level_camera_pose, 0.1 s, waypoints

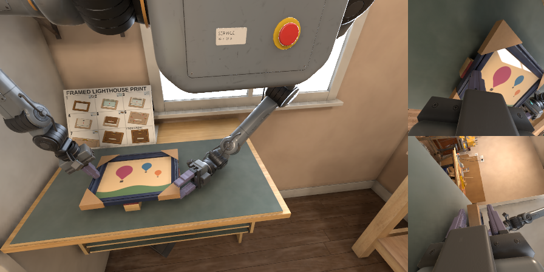R -95 536 471, -69 1 -73, -2 -100 0, 50. L -416 519 534, 24 95 21, 81 -31 49, 0. Base. Camera 598, -1 55 83, 100 2 0
R476634368431501427498400500050 L396630383524595521581469549000 B500500500

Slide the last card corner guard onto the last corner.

R481634372431501427498400500050 L396628383524595520582469549002
